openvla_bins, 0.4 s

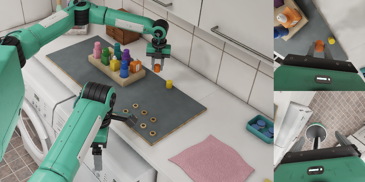R -107 176 1040, -3 78 63, -3 63 -78, 110. L 99 -115 1702, -2 77 63, 99 9 -7, 29. Base. Camera 1101, 3 -78 -63

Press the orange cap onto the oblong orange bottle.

128 128 128 128 128 128 255 78 81 139 128 128 128 0 128 128 128
